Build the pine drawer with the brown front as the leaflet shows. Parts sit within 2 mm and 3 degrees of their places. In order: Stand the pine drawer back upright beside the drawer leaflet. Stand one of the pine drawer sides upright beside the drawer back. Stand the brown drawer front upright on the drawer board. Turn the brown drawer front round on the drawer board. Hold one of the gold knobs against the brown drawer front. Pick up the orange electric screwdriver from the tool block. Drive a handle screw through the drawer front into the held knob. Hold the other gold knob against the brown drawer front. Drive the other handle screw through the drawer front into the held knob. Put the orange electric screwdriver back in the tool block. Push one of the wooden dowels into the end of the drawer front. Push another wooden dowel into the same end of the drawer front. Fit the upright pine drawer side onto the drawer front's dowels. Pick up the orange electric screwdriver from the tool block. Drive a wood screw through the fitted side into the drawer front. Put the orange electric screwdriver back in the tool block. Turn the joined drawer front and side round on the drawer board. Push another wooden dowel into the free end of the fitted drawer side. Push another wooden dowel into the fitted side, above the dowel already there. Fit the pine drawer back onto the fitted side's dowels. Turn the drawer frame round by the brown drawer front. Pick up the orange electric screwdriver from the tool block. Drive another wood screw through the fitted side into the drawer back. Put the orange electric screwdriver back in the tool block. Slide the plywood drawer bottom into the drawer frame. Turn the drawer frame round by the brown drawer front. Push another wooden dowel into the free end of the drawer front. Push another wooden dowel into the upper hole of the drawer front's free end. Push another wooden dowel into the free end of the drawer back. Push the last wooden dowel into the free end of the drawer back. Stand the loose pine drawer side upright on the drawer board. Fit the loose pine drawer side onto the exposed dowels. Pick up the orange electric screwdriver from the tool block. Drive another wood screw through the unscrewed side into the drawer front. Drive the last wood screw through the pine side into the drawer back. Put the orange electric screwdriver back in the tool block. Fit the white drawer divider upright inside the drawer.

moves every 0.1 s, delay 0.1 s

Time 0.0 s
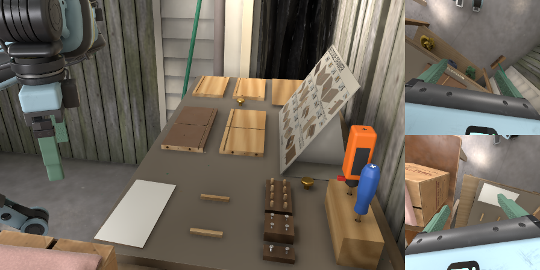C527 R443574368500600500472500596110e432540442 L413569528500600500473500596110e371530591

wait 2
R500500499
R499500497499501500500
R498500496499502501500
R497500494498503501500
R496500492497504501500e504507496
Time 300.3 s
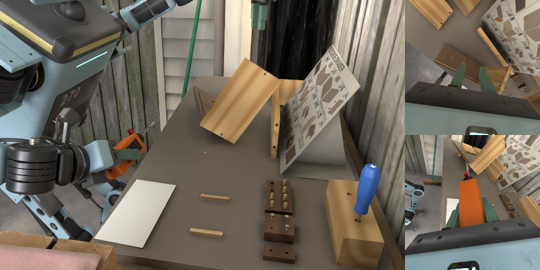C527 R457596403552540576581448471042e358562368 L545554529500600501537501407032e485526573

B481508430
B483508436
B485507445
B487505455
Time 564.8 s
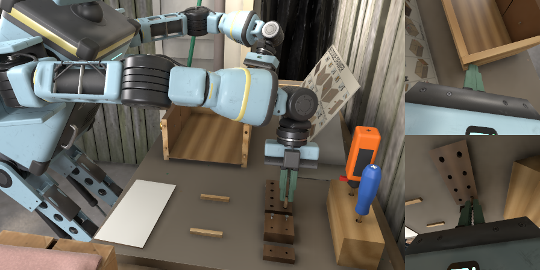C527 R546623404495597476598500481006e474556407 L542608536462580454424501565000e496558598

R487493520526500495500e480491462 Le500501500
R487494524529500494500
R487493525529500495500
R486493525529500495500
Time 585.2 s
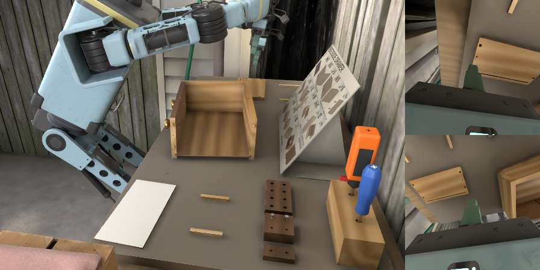C527 R549584573484599503480500402000e506547516 L562615641485599503480500402000e500562671

B502509503
B501505502
hold
hold
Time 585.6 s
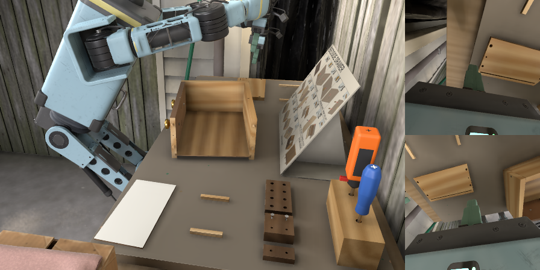C527 R550584579484599503481500402000e508547522 L562615647485599503481500402000e499562676

hold
hold
hold
hold
hold
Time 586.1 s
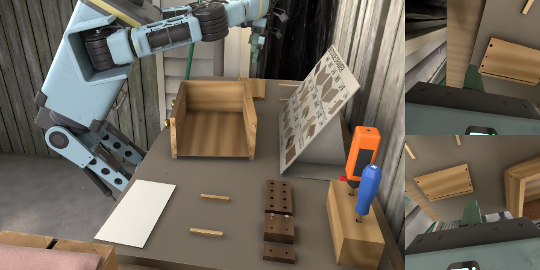C527 R550584578484599503481500402000e508547522 L562614647485599503481500402000e499562676

R500518498 L501515493
R500537496 L501527487500501501500
R501546495 L501522490
R501544496 L501507497500500500500
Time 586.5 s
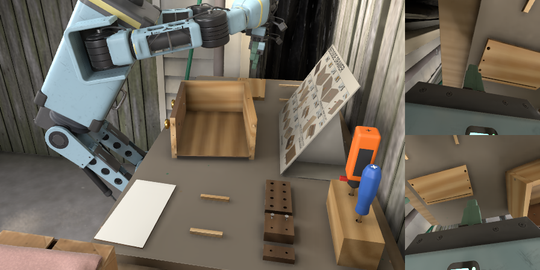C527 R550594577484599503481500402000e509551519 L562621644484599503480500402000e500565674

R499543496e503520490
R499543496
R500544495
R501541496
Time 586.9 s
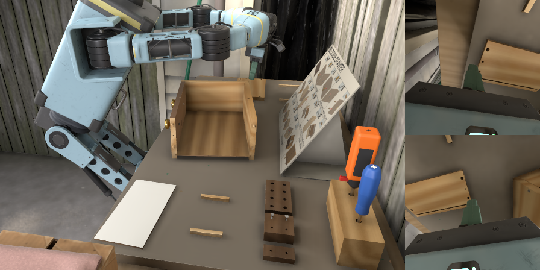C527 R550613576484599503481500402000e510561515 L562622644484599503481500402000e500566674

R500525498
R500508499
hold
hold
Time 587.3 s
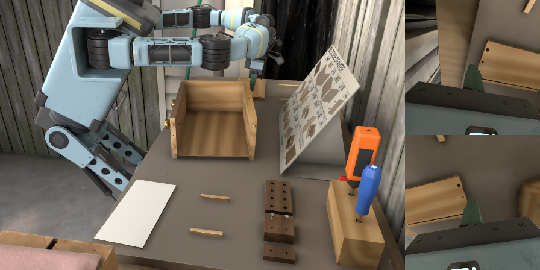C527 R550622575484599503481500402000e510567513 L562622644484599503481500402000e500566674

R500511501 L501511498
R500521502 L501521496
R499523502e500509503 L500523496
R500518502 L500518498500501500500
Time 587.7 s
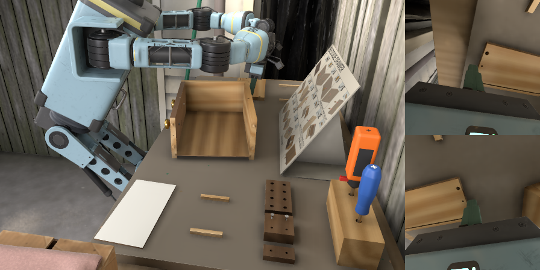C527 R550628575484599503481500402000e510570514 L562628643484599503481500402000e501568673

R500514502 L500513499
R500511501 L500510499
R500506502 L500506498
R501502504 L499502496
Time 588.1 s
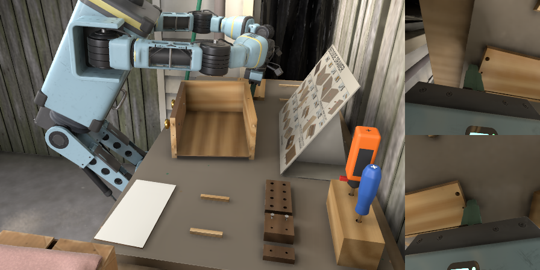C527 R549633576484599503481500402000e510572515 L562633642484599503480500402000e501571672

R501500505 L499500495
R501500505 L499500495
R500500505501500500500
hold
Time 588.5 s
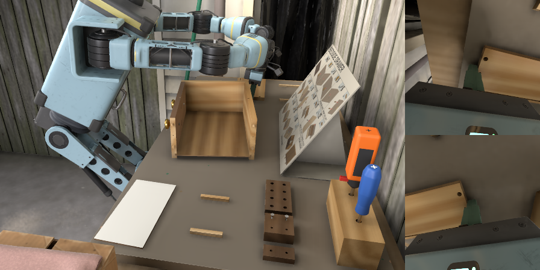C527 R550634577484599502480499402000e510573517 L562633641485599504480501402000e501572672

hold
R500488505501500499500 L499489495499500499500
R500477505501500497500 L499478495498500497500e498486508
R500474505500499492500 L499474495497501492500
R499480505499499487500 L499479495496501488500
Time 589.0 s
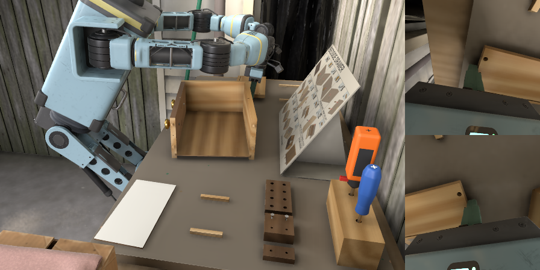C527 R550629577485599502480499402000e510571516 L562629642487599504481502402000e500569674

R499483505499500485500e500482487 L499484496495500486500
R499485506499500485500 L498486496495500486500
R499486505499500485500 L498486496496501486500
R499486505499499485500 L498486496496501486500
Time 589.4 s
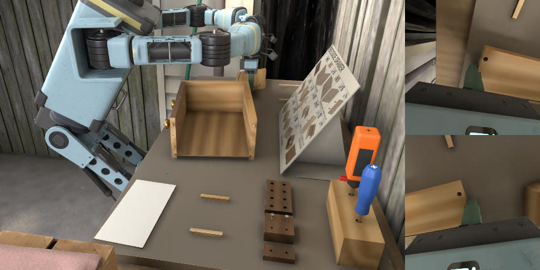C527 R550622577505600498480499402000e510564511 L562622642506600500481501402000e495566685

R499485505499499485500 L498486496496501486500
R499486506499499485500 L498486497495501486500
R499486506499500485500 L498487497495501485500
R499487505499500485500 L498488496496501485500
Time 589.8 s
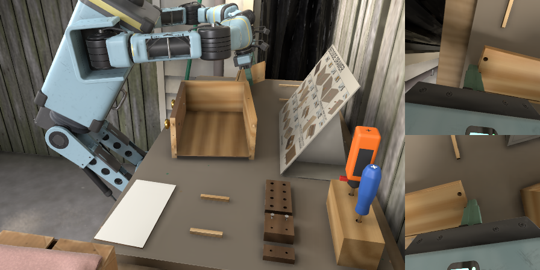C527 R550617578526596494481499402000e510559509 L561617642527596496481502402000e488565694

R499487505499499485500 L498488496496501486500
R499488505499499485500e498485502 L498489496496501486500
R498489505499499485500e499487505 L497490496496501486500
R498490506498499485500 L497491496496501485500
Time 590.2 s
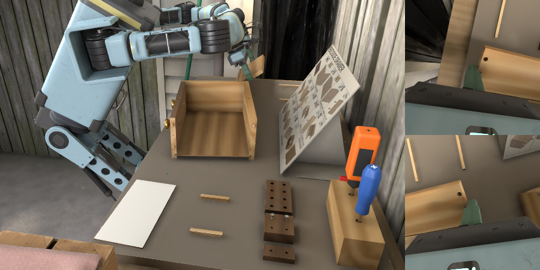C527 R549612578546588491480500402000e509554509 L561612643547588493481502402000e481566701

R498492506498499485500 L497492496495501485500
R498493505499499485500 L497494496495501486500
R498493505499499485500 L497494496496502486500
R498494505499499485500 L497495496496502485500
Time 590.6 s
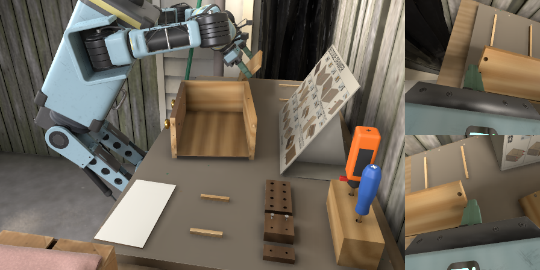C527 R549609579564576487480500402000e509551511 L560609643565576489482501402000e473568706

R498496506498499485500 L497496497496501485500
R498497506498499485500 L497498497496501485500
R498497505499498485500 L497498496496502485500
R497497505499498485500 L497498496496502486500
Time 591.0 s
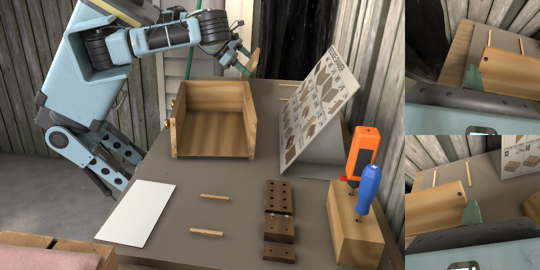C527 R548608579578560484480500402000e509550516 L560608644579559487483501402000e467572711

R497498505498499485500 L497498496497502486500
R497498505498499485500 L497499496497501485500
R498498505498499485500 L496499496496501485500
R498499505498499485500e498501519 L496499496496502485500
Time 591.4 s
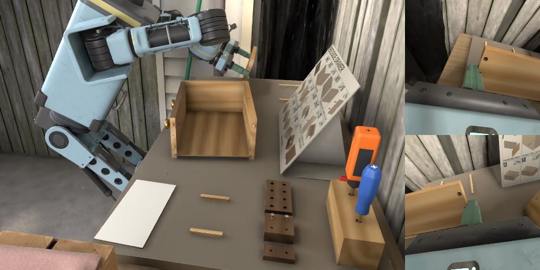C527 R547607580589542482481500402000e509551521 L559607645590541485483501402000e462577713

R497501505498499485500 L496501496497502485500
R497504505498498485500 L497505496497502486500e494513500
R498512504499498490500 L497512495497502491500
R499517504500499495500 L498517495498502496500
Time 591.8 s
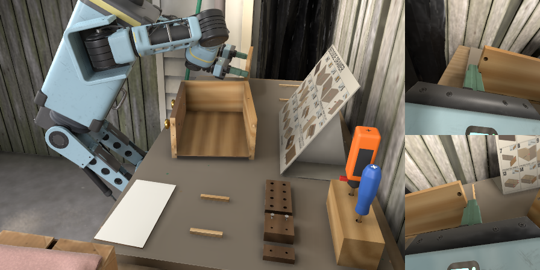C527 R547608580596521481481500402000e508553529 L558608645597520483483501401000e458583713

R499515504 L498516495
R499511504 L498512495500502499500
R499509503 L498509494
R500507503 L499507494
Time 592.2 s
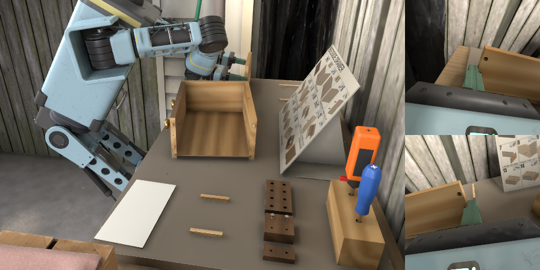C527 R546614580597517481480500402000e508558532 L558614645597516483483500402000e457587713

R500504504 L499505495
hold
hold
R500502501 L499505497
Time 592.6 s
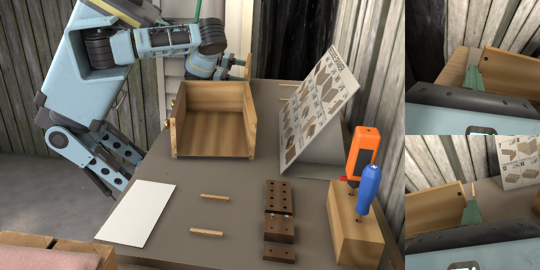C527 R546616580597516480480500402000e508560532 L558615645597515483482501402000e457588712

R499502498 L500505499
R499502496 L500505501
R497500494 L500502503
R487494494 L501499505
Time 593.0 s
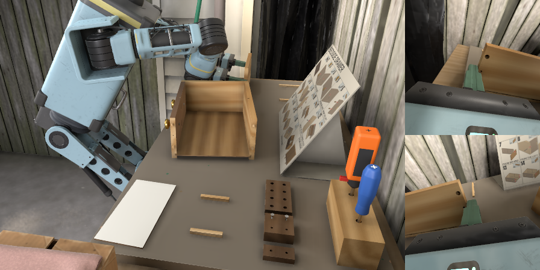C527 R546616580597517482481500402000e508560531 L558617645597516481481500402000e457588712

R477486496 L499498505
R477474498 L492495507
R483462498 L484492509
R493455496501503501500e491452500 L480490510
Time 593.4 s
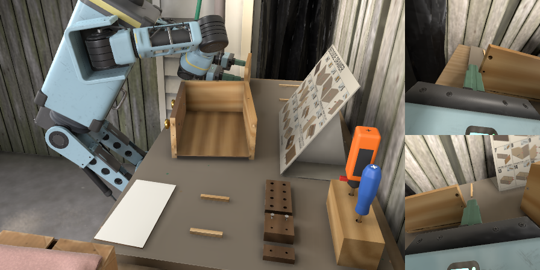C527 R539610578597517482482500402000e508556530 L557616647597516481481500402000e455586714

R502452494503507503500e484437502 L481490509
R508451491506513506500e480439499 L488494506
R512454486508519509500e480449493 L496498502
R513460485511522511500e486467489
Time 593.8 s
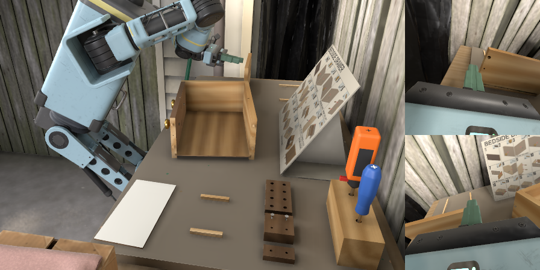C527 R538590575594522473472504404000e502534529 L549612651597516481481500402000e448582717

R511468486513524512500e494484488
R509478488514524513500e495489495
R506488492515523512500e497494499
R503497496516522512500e502504500
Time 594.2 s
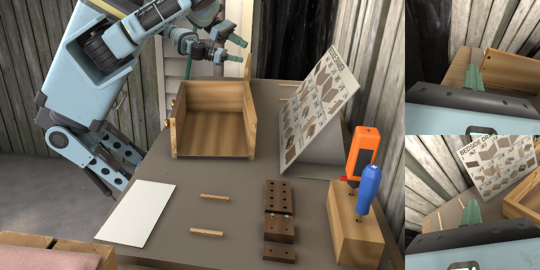C527 R543576569575545450440513421000e498523526 L549612651597516481481500402000e448582717

R501503500517521512500e502504502
R501505504518520511500e500502505
R500504508519520510500e502505505
R500506513520519510500
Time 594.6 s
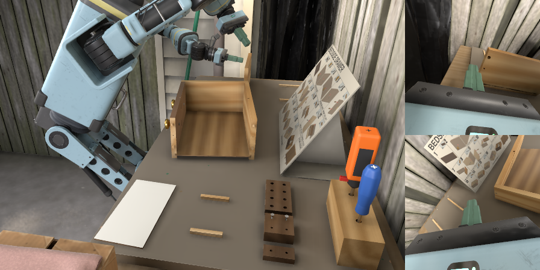C527 R544576569548569445416517448000e498524527 L549612651597516481481500402000e448582717

R501508516520519510500
R502514519521518509500 L500500500
R502519521522518509500
R504524524523518508500
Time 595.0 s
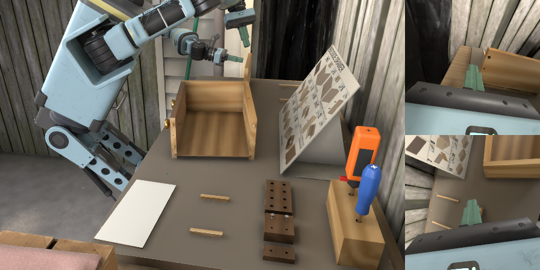C527 R544579576522589459403515479000e501531528 L549612651597516481481500402000e448582717

R505527525523517508500
R506530527523517508500e509524496
R507529526522516507500
R504518516513510504500
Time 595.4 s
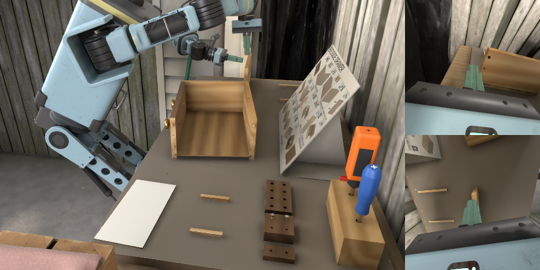C527 R546591587503599488401504510000e505541527 L549612651597516481481500402000e448582717

R501507506505503501500
hold
hold
R500500499500500500540
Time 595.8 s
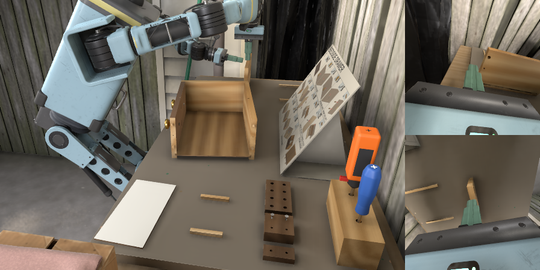C527 R547595591499600501402499519000e507545526 L549612651597516481481500402000e448582717

R500500499500500500540
R500500500500500500540
R500499500500500500531
hold
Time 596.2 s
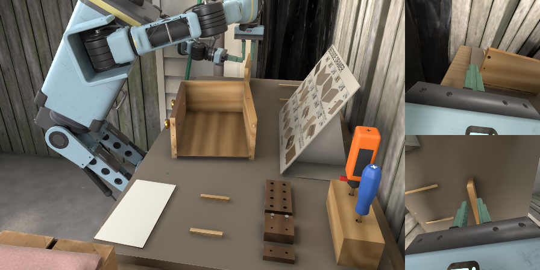C527 R547595591499600501402499519029e507545526 L549612651597516481481500402000e448582717

hold
hold
hold
R500502500
R500512502
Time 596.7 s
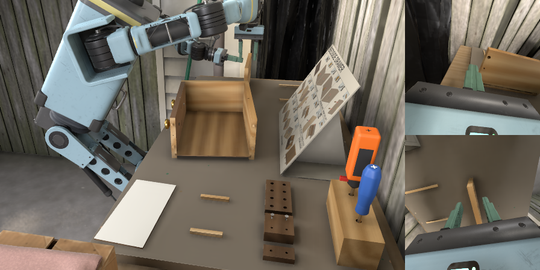C527 R547595591499600501402499518046e507545526 L549612651597516481481500402000e448582717

R499523503
R499531503
R500535501e503515499
R500537500
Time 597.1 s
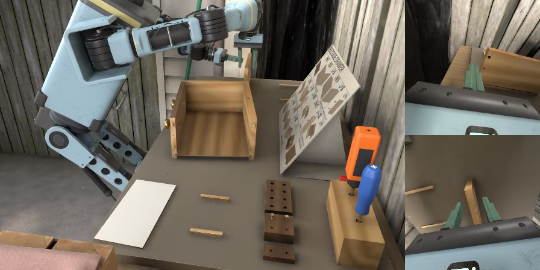C527 R547606592499600500402499519046e508550526 L549612651597516481481500402000e448582717

R500535500
R500527500
R500517500
R500508500
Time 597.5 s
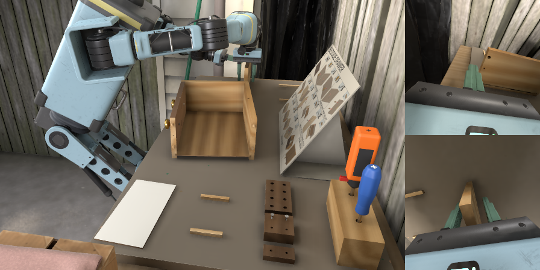C527 R547619592499600500402499519046e509557526 L549612651597516481481500402000e448582717

hold
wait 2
R500500500500500500460
R500500500500500500460
R500500500500500500460
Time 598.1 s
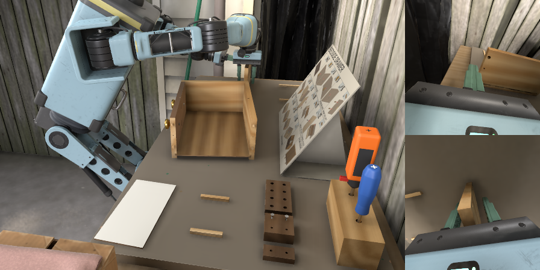C527 R547620592499600500402499519045e509558526 L549612651597516481481500402000e448582717

R500500500500500500470
hold
hold
R499493499
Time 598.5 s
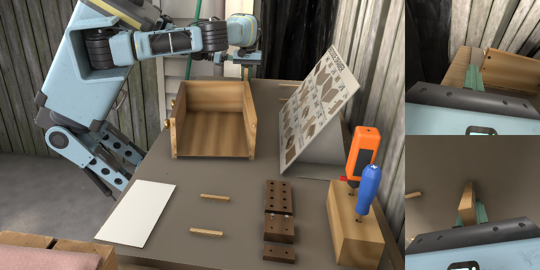C527 R547620592499600500402499519015e509558526 L549612651597516481481500402000e448582717

R499481498500501500500
R495472492500506500500e499481488
R487471481501514500500e500477474
R482473473501520500500
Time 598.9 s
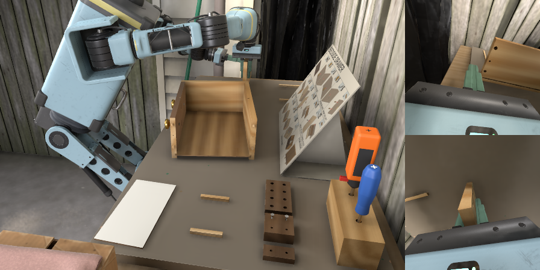C527 R545612590499600500403499525015e509554524 L549612651597516481481500402000e448582717

R481476470501522500500
R480477470501522500500
R480478469500522500500
R480478469500522501500e491482465
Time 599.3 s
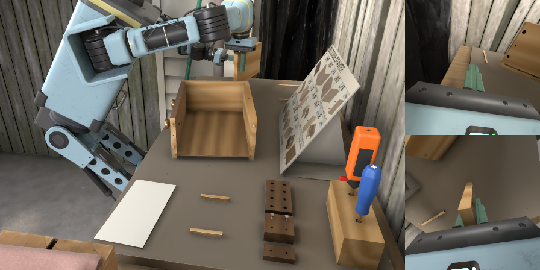C527 R536602577500600500416500554015e508546508 L549612651597516481481500402000e448582717

R480477470501522501500e489481466
R480477470501522500500
R480478470500522500500
R480478469500522500500
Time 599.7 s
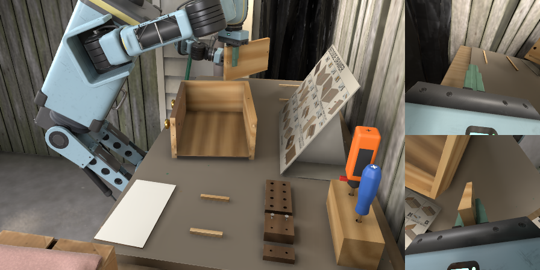C527 R528593564499600500438499579015e503538493 L549612651597516481481500402000e448582717

R480477470500522500500
R480477470500522500500e481485471
R481478470500522500500e479486470
R481478470500522500500e477487470
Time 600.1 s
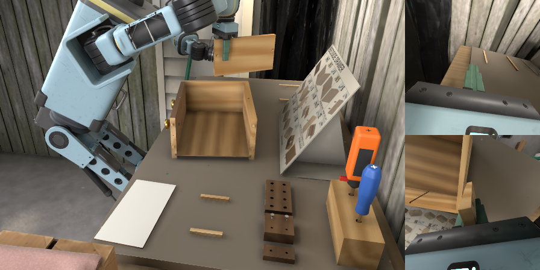C527 R519583551498600500468499595015e496532480 L549612651597516481481500402000e448582717

R480477470500521500500e476489470
R484482476500516499500e481492478
R493491489500508499500e490496489
R499498498500502500500
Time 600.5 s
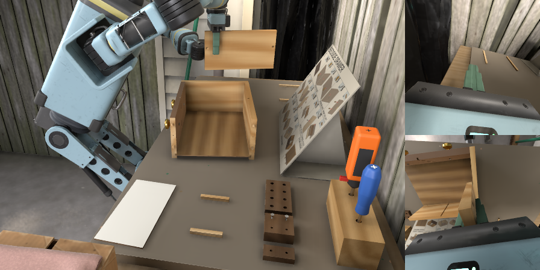C527 R511575540499600501494499600015e487528469 L549612651597516481481500402000e448582717

hold
hold
B500499500
B499496499
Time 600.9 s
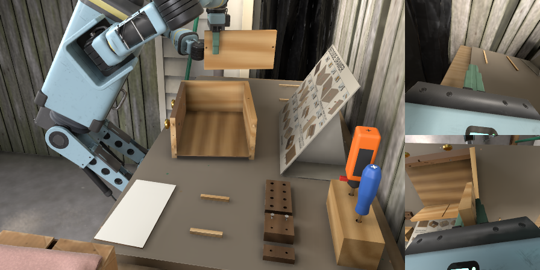C527 R512575540498600501494499600015e486528468 L549612651597516481481500402000e448582717

R501500500500500499500 B498492498
B497488498
B496484497
B495480496
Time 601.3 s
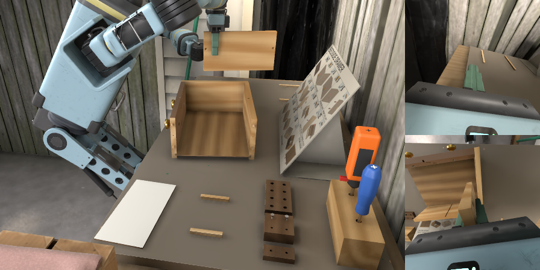C527 R511576536498600500495499600015e485528465 L549612647597516481480500402000e448582714

B494476496
B494473495
B493470494
B492468494
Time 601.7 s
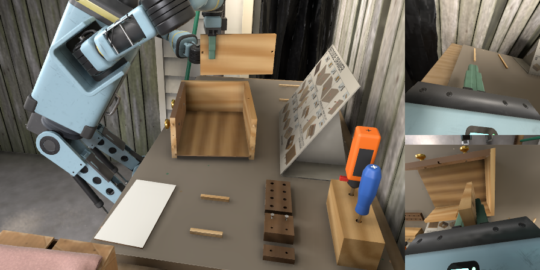C527 R508576523498600500496499600015e482528454 L547612634597516479479500402000e447582704

B492466494
B492464493
R500499500500500499500 B491463493
B491462493
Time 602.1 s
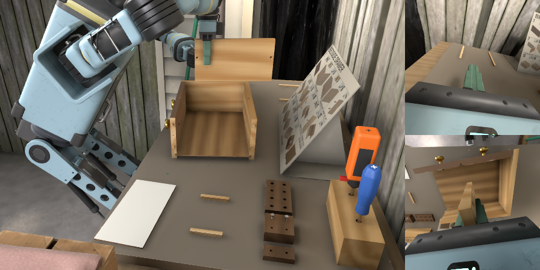C527 R503576506498600501498499600015e476528438 L545612616596516477477500403000e446582688

B491461493
B491461493
B491462493
B491464493
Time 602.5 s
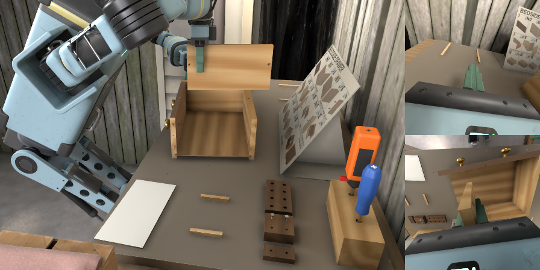C527 R498575488499600501500499600015e469527420 L542612596596516475475500403000e445582671

B491465493
B492467494
B493469494
B493472494
